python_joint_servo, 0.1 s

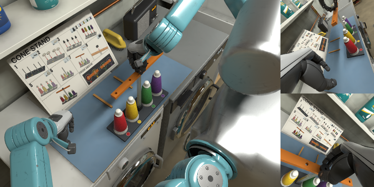R joints 137 7 -104 110 92 -85 116, 417 6 280, -1 1 -100, 96 -29 -1, 21, tips 16 29 124, 22 63 125, 5 66 125. L joints 118 79 -103 112 111 -61 -26, 444 312 214, 0 0 -100, -57 82 0, 15, tips 15 -26 125, 15 -68 125, 6 -43 74. Torso joints 309. Base. Camera 64 435 859, 38 -47 -79, -78 -62 0
right.servo_j([2.400, 0.128, -1.814, 1.926, 1.613, -1.483, 2.024])
right.gripper.move(0.021)
right.move_thumb(0.016, 0.029, 0.124)
right.move_index(0.022, 0.063, 0.125)
right.move_middle(0.005, 0.066, 0.125)
left.servo_j([2.056, 1.373, -1.804, 1.946, 1.944, -1.069, -0.451])
left.gripper.move(0.015)
left.move_thumb(0.015, -0.026, 0.125)
left.move_index(0.015, -0.068, 0.125)
left.move_middle(0.006, -0.043, 0.074)
torso.move(0.309)
base.move(0.000, 0.000, 0.000)

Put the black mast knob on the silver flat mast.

right.servo_j([2.395, -0.020, -1.848, 1.732, 1.789, -1.678, 2.331])
right.gripper.move(0.006)
right.move_thumb(0.016, 0.040, 0.121)
right.move_index(0.021, 0.055, 0.123)
right.move_middle(0.005, 0.061, 0.124)
left.servo_j([2.053, 1.370, -1.806, 1.946, 1.943, -1.065, -0.450])
left.move_index(0.015, -0.067, 0.125)
left.move_middle(0.006, -0.044, 0.074)
torso.move(0.310)
